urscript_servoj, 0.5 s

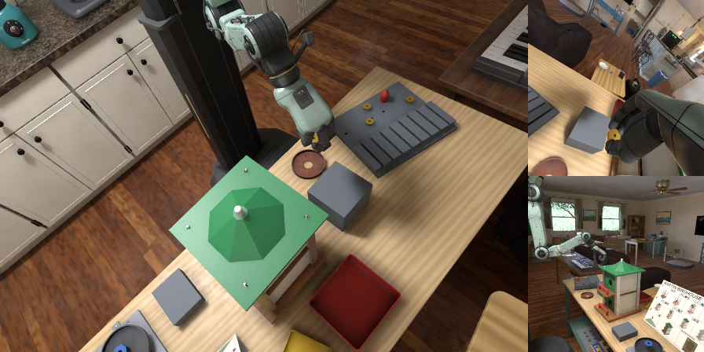R joints 28 -2 120 5 -85 -9, 492 -176 292, -7 2 -100, 95 -31 -7, 18, tips 20 37 149, 30 75 149, 8 75 150, -14 52 68. Torso joints 826. Base. Camera 770 -559 915, -43 31 -85, 78 60 -18
servoj([0.4839, -0.0302, 2.0917, 0.0889, -1.4914, -0.1546])
rq_move(214)
set_thumb([0.020, 0.037, 0.149])
set_index([0.030, 0.075, 0.149])
set_middle([0.008, 0.075, 0.150])
set_ring([-0.014, 0.052, 0.068])
set_torso([0.826])
set_base([0.000, 0.000, 0.0000])

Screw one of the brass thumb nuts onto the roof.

servoj([0.8604, 0.2194, 2.0180, 0.4765, -1.8332, -0.7150])
rq_move(247)
set_thumb([0.021, 0.048, 0.146])
set_index([0.029, 0.070, 0.148])
set_middle([0.008, 0.069, 0.147])
set_base([0.000, 0.000, 0.0002])
